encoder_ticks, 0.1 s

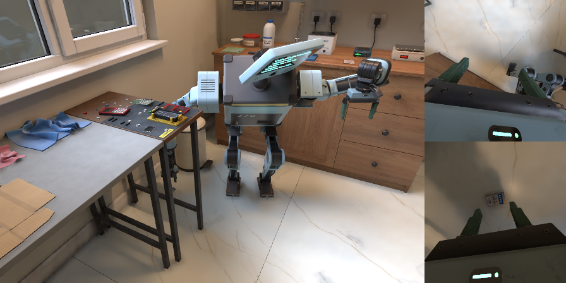R joints 3 51 -29 67 -118 10 -52, 45 -536 66, -1 -1 -100, -73 69 0, 61. L joints 90 102 -8 130 121 -109 40, 366 416 731, 0 0 -100, 0 -100 0, 110. Torso joints 24. Base. Camera 1498 -143 1288, -85 -6 -52, -5 100 -3
2080,2631,1719,2813,701,2160,1459,61,3072,3213,1953,3526,3420,805,2500,110,24,0,0,2048

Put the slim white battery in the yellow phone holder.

2080,2625,1724,2807,715,2161,1437,61,3059,3248,1945,3528,3428,839,2479,110,21,0,0,2048
